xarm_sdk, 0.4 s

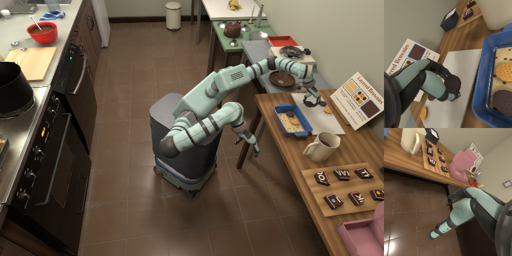R 499 -255 1041, 0 0 -100, 100 0 0, 81, tips 13 -10 103, 18 89 104, 3 90 105. L 633 327 964, 0 1 -100, -99 -13 0, 38, tips 13 -13 104, 18 -64 105, 4 -64 105. Base. Camera 636 -908 1858, -36 55 -75, 81 59 4
right.set_servo_cartesian([499.2, -254.7, 1040.7, -179.9, 0.1, 90.0])
right.set_gripper_position(850)
right.move_thumb(12.6, -10.3, 103.3)
right.move_index(17.8, 89.0, 104.3)
right.move_middle(3.4, 89.6, 105.3)
left.set_servo_cartesian([632.7, 326.6, 963.9, -179.8, 0.3, -82.8])
left.set_gripper_position(404)
left.move_thumb(12.8, -13.0, 104.3)
left.move_index(18.0, -63.7, 105.1)
left.move_middle(3.6, -64.3, 105.0)
base.move(0.0, 0.0, 0.0)

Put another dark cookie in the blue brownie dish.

right.set_servo_cartesian([499.1, -254.9, 1040.7, -179.9, 0.0, 90.0])
left.set_servo_cartesian([646.7, 233.0, 963.0, -179.8, 0.1, -82.9])
left.set_gripper_position(249)
left.move_thumb(13.1, -19.5, 103.5)
left.move_index(17.7, -60.0, 105.0)
left.move_middle(3.7, -61.7, 104.6)
